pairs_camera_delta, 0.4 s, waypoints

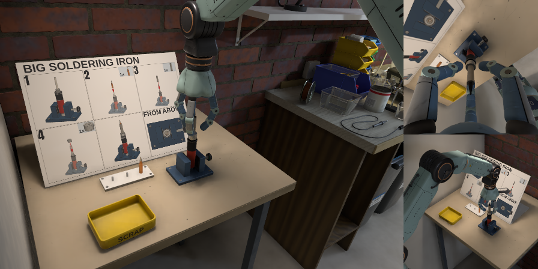R -21 -22 735, -9 87 49, 74 38 -55, 35, tips 0 -25 146, 22 13 147, -22 13 147. Base. Camera 491, 9 -87 -49

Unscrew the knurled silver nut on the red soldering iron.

position x=-1 y=+15 z=+8 rotation rx=+0.0 ry=-0.1 rz=-0.1 grip=-1 thumb thumb_x=+0 thumb_y=+0 thumb_z=+0 index index_x=+0 index_y=+0 index_z=+0 middle middle_x=+0 middle_y=+0 middle_z=+0 | base forward=+0 left=+0 turn_left=+0.0
